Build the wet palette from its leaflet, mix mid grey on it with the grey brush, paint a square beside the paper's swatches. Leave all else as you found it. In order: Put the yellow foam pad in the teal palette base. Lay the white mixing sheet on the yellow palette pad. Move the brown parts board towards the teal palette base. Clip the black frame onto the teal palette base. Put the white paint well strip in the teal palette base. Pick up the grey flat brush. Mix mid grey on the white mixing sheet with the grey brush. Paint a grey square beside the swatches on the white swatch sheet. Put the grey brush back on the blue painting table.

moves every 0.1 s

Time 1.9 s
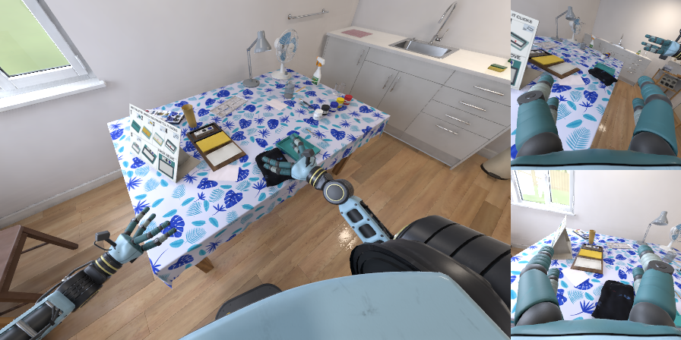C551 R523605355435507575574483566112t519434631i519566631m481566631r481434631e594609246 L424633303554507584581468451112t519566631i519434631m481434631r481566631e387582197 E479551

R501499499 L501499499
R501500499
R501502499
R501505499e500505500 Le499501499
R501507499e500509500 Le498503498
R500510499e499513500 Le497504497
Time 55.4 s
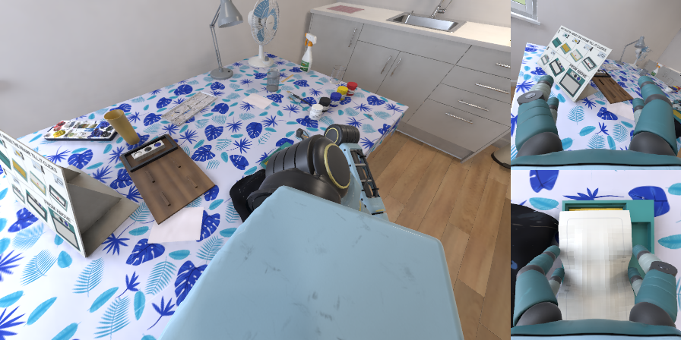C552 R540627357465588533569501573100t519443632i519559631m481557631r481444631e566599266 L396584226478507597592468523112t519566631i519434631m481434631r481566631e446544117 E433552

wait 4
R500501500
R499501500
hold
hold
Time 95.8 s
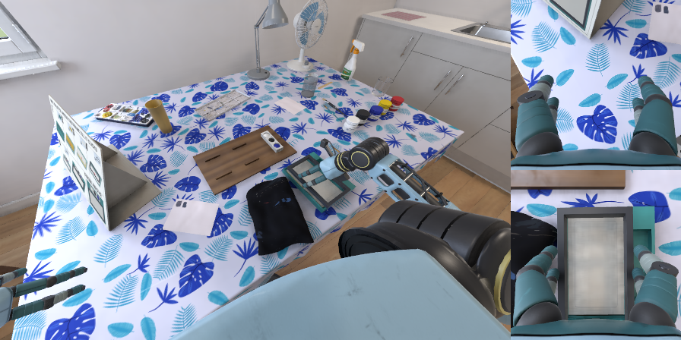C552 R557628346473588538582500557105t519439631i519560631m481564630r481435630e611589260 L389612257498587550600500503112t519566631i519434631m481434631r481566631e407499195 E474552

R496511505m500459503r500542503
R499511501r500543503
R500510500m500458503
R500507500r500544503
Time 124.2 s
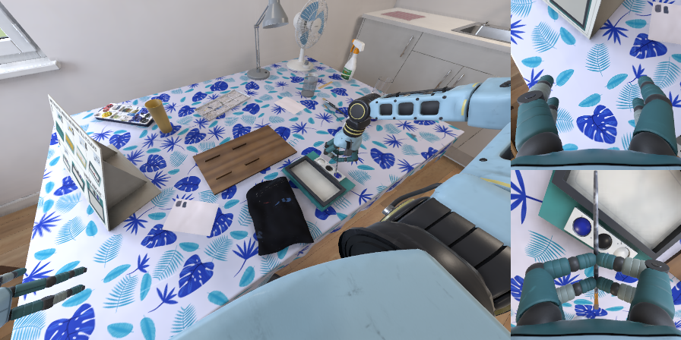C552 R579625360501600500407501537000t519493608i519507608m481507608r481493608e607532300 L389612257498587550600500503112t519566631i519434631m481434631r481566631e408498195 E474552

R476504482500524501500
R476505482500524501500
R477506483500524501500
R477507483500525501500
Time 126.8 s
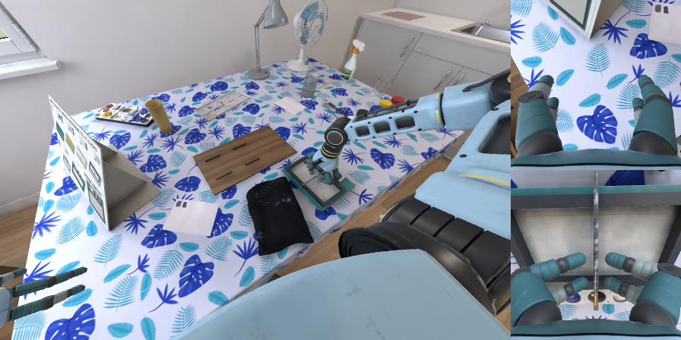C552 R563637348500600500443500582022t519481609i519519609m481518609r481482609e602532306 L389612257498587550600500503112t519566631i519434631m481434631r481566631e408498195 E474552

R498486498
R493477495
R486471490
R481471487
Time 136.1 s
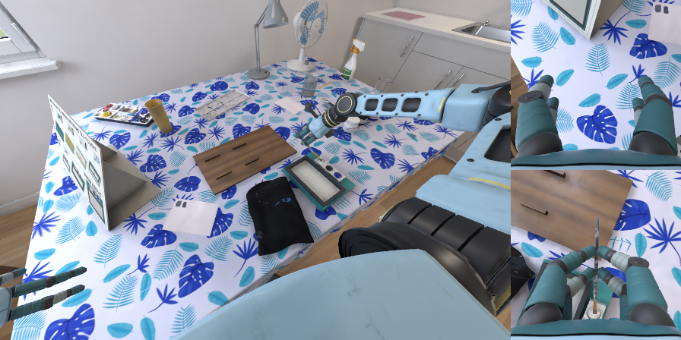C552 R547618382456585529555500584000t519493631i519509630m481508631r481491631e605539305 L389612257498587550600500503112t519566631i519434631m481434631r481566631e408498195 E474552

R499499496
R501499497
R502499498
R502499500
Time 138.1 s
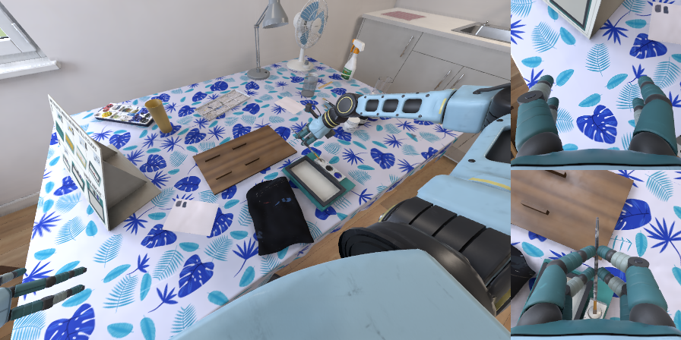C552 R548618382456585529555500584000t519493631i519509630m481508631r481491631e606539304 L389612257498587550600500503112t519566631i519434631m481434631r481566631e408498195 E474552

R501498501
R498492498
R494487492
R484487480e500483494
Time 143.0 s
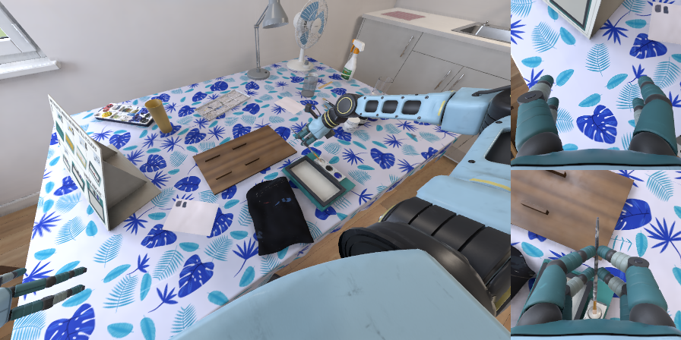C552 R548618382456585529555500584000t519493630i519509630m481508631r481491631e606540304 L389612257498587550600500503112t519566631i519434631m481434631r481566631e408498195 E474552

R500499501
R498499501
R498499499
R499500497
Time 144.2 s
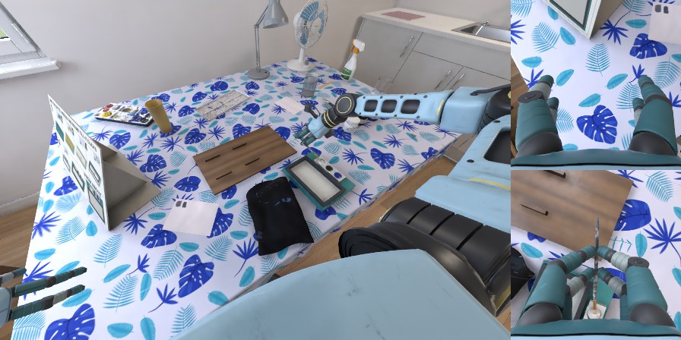C552 R547618382456585529555500584000t519493630i519509630m481508631r481491631e606540305 L389612257498587550600500503112t519566631i519434631m481434631r481566631e408498195 E474552

R500499496
R502499497
R503499499
R502499501
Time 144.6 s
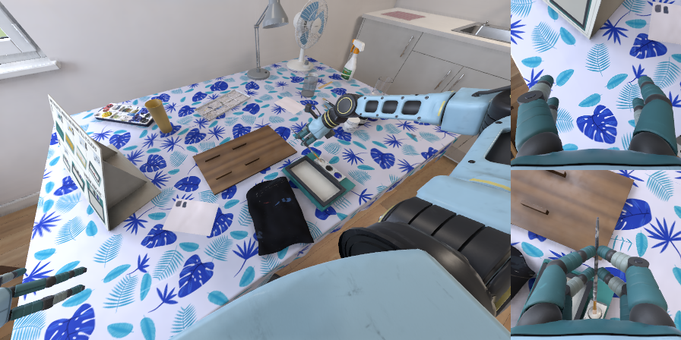C552 R547618382456585529555500584000t519493630i519509630m481508631r481491631e606540304 L389612257498587550600500503112t519566631i519434631m481434631r481566631e408498195 E474552

R499496500
R496489496e499492499
R489486486
R480488474
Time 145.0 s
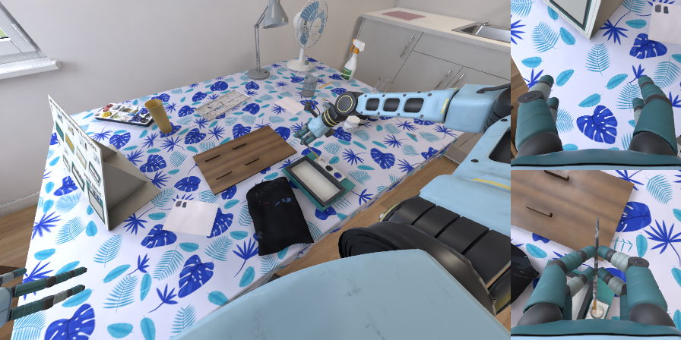C552 R546616380456585530555500584000t519493630i519509630m481508631r481491631e606539304 L389612257498587550600500503112t519566631i519434631m481434631r481566631e408498195 E474552

R472494464
R468499458
R472506463
R481514474
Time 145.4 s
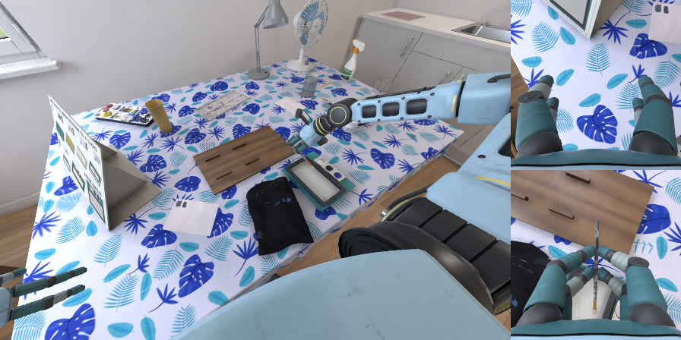C552 R536616368456585530555499583000t519493630i519509630m481508631r481491631e604530302 L389612257498587550600500503112t519566631i519434631m481434631r481566631e408498195 E474552

R490518486
R496517493e494502508
R501511498e497503505
R505506499
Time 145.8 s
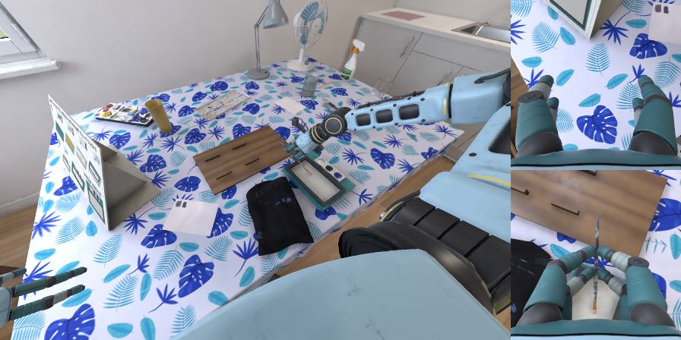C552 R535621366456585529555500584000t519493630i519509630m481508631r481491631e602529304 L389612257498587550600500503112t519566631i519434631m481434631r481566631e408498195 E474552

R507502501
R507500504
R503499506
R498499506
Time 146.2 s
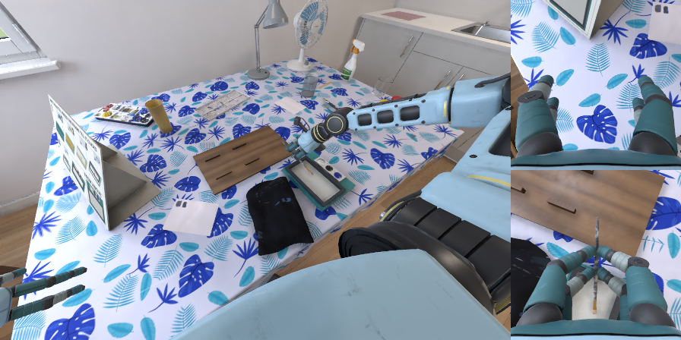C552 R537621368456585529555500584000t519493630i519509630m481508631r481491631e603531304 L389612257498587550600500503112t519566631i519434631m481434631r481566631e408498195 E474552

R494500504
R492500499
R494499495
R498499491
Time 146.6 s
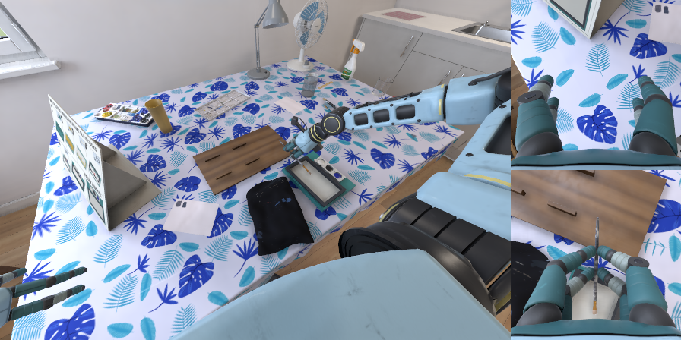C552 R535622367456585529555500584000t519493630i519509630m481508631r481491631e602531305 L389612257498587550600500503112t519566631i519434631m481434631r481566631e408498195 E474552

R500499492
R501499494
hold
hold
hold
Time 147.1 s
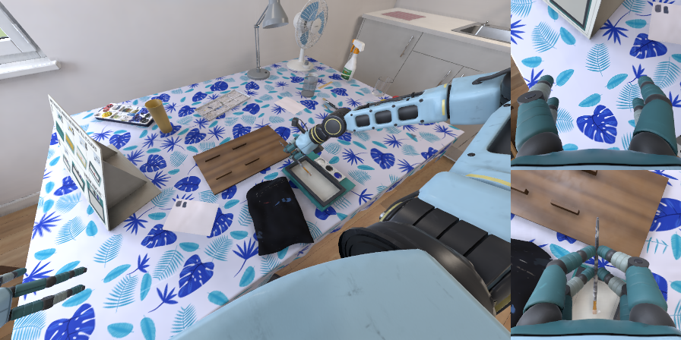C552 R535621366456585530555500584000t519493630i519509630m481508631r481491631e602530305 L389612257498587550600500503112t519566631i519434631m481434631r481566631e408498195 E474552

R501490499
R503482500
R515479505
R529482509
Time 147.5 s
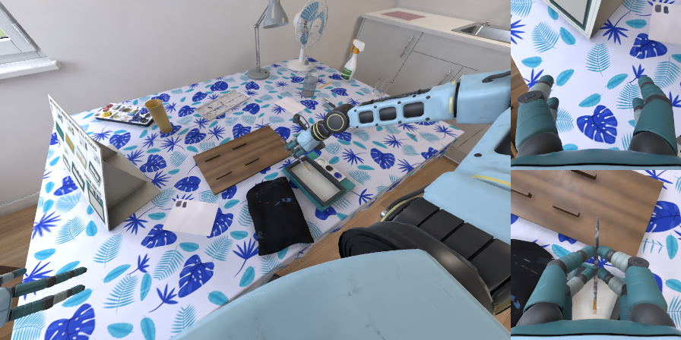C552 R536617366456585530555499584000t519493630i519509630m481508631r481491631e604529302 L389612257498587550600500503112t519566631i519434631m481434631r481566631e408498195 E474552

R540489513
R544495514
R539502513
R530507509
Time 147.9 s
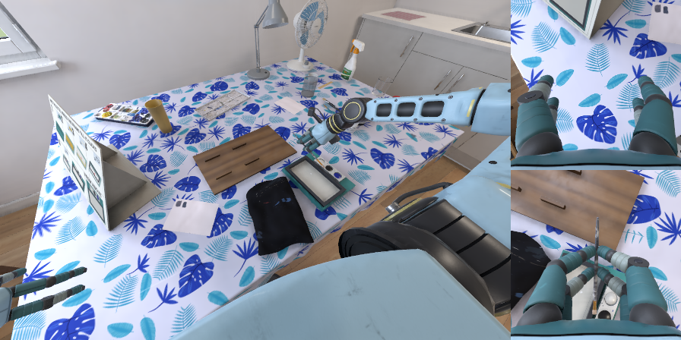C552 R547615371455585530555500584000t519493630i519509630m481508631r481491631e609534297 L389612257498586550600500503112t519566631i519434631m481434631r481566631e408498195 E474552

R518510505
R509510502
R505506500
R503503500
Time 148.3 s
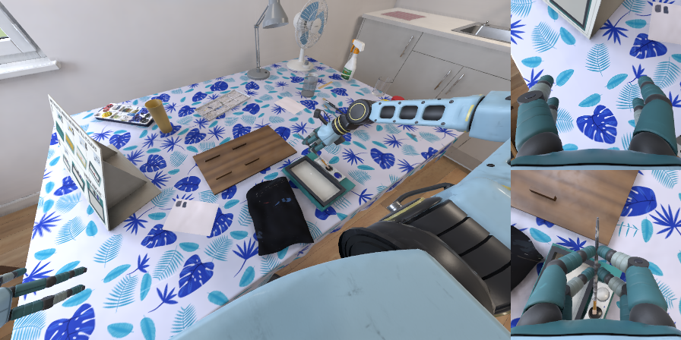C552 R553618373456585529555500584000t519493630i519509630m481508631r481491631e611537297 L389612257498587550600500503112t519566631i519434631m481434631r481566631e408498195 E474552

hold
R501500501
R499499500
R498499500
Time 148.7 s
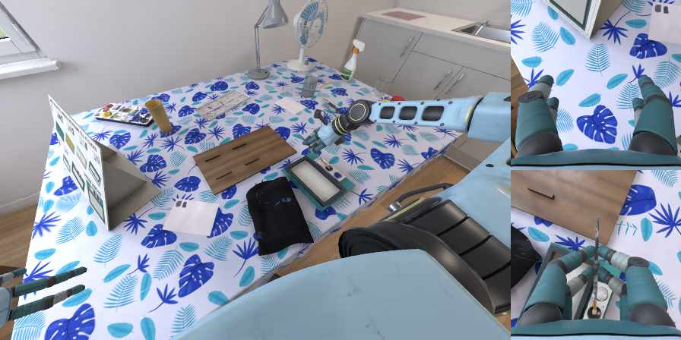C552 R554618373456585529555500584000t519493630i519509630m481508631r481491631e611537297 L389612257498587550600500503112t519566631i519434631m481434631r481566631e408498195 E474552

R498499498
R499499497
R501499497
R502498498
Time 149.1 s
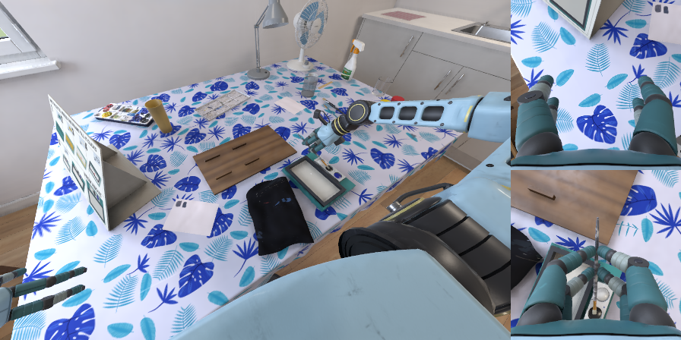C552 R553618373456585529555500584000t519493630i519509630m481508631r481491631e611537297 L389612257498587550600500503112t519566631i519434631m481434631r481566631e408498195 E474552

R498492498
R492487496e497489500
R477487491e494486503
R464492486e490486509
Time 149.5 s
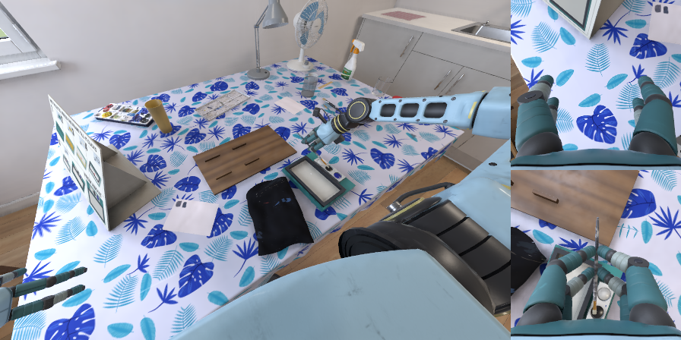C552 R552616372456585529555500583000t519493630i519509630m481508631r481491631e610534297 L389612257498587550600500503112t519566631i519434631m481434631r481566631e407498195 E474552

R455498483e486487514
R454502483
R464510486
R477516491
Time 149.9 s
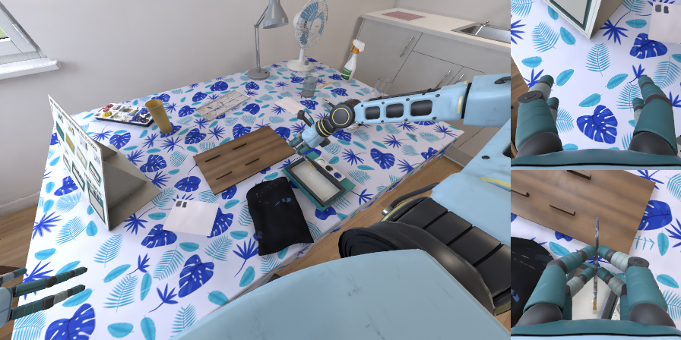C552 R539616368457585530555499583000t519493630i519509630m481508631r481491631e605530301 L389612257498587550600500503112t519566631i519434631m481434631r481566631e408498195 E474552

R489517495
R497514498
R503509499
R507504500
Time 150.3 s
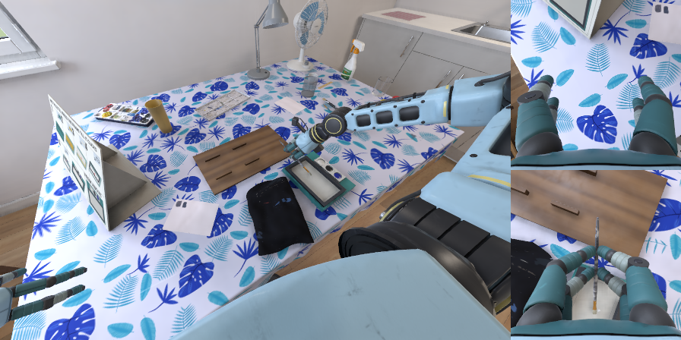C552 R535621366456585529555500584000t519493630i519509630m481508631r481491631e603531304 L389612257498587550600500503112t519566631i519434631m481434631r481566631e408498195 E474552

R507501502
R506500505
R501500506
R496500506
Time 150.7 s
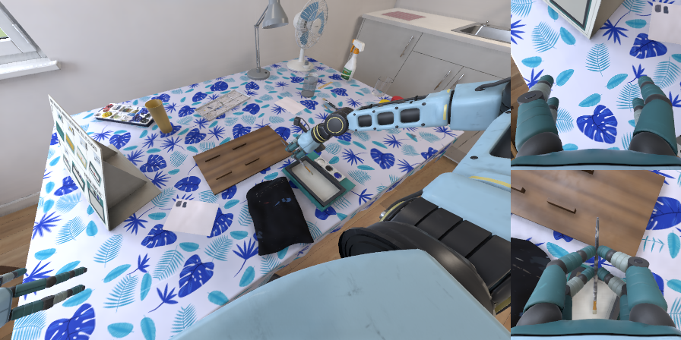C552 R537622368456585529555500584000t519493630i519509630m481508631r481491631e604533304 L389612257498587550600500503112t519566631i519434631m481434631r481566631e408498195 E474552

R493499502t500509496i500483492m500480488
R492499497
R495499493
R500499491
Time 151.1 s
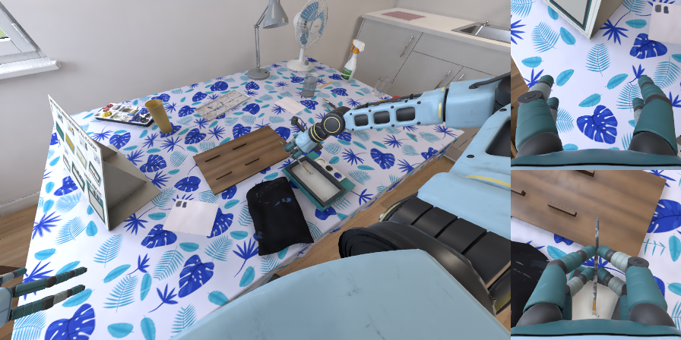C552 R535622367456585529555500584000t519493631i519509630m481508630r481491631e603533305 L389612257498587550600500503112t519566631i519434631m481434631r481566631e408498195 E474552

R505499493
R508499496
R507500501
R505500505
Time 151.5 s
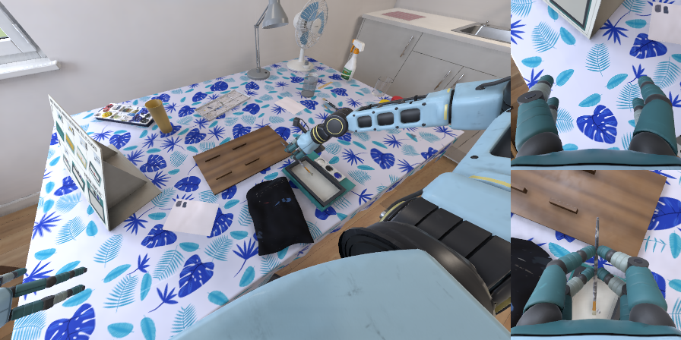C552 R536621366456585529555500584000t519493631i519509630m481508630r481491631e604533304 L389612257498587550600500503112t519566631i519434631m481434631r481566631e408498195 E474552

R501500506
R496499505
R493499502
R492499497
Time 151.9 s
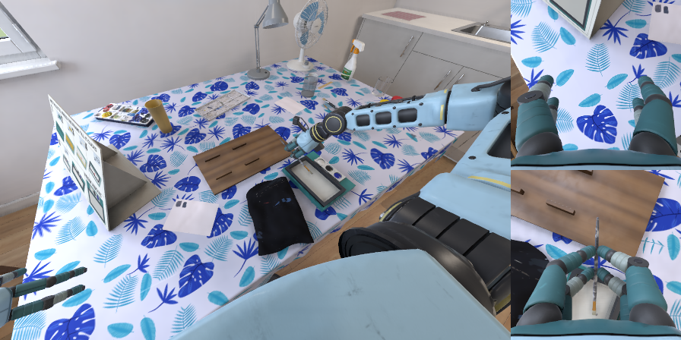C552 R536622368456585529555500584000t519493631i519509630m481508630r481491631e604534305 L389612257498587550600500503112t519566631i519434631m481434631r481566631e408498195 E474552

R496499493
R499499491
R501499493m500481490r500519490
hold
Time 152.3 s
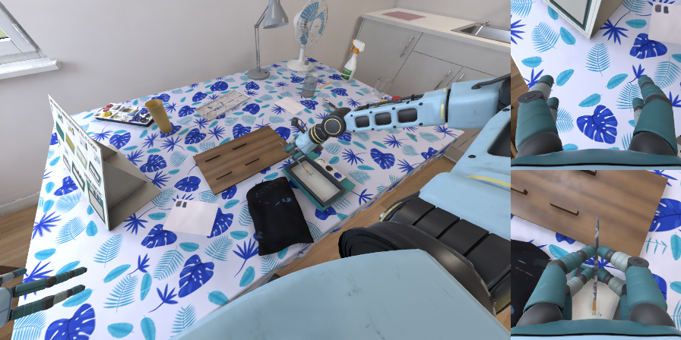C552 R535622366456585530555499584000t519493631i519509630m481508630r481491631e604532304 L389612257498587550600500503112t519566631i519434631m481434631r481566631e408498195 E474552

hold
hold
R504499499
R507499500
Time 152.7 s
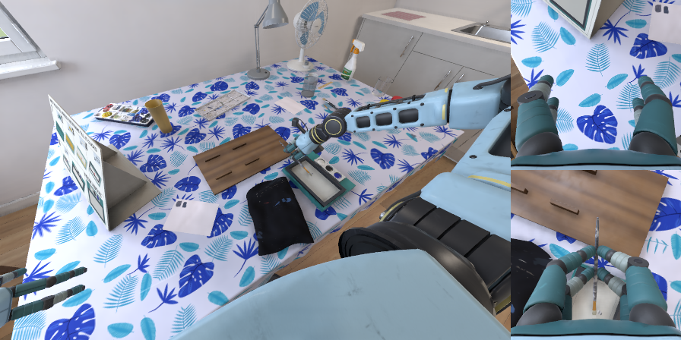C552 R535622366456585529555500584000t519493631i519509630m481508630r481491631e604532304 L389612257498587550600500503112t519566631i519434631m481434631r481566631e408498195 E474552

R508499502
R506499505
R501499506
R496500506
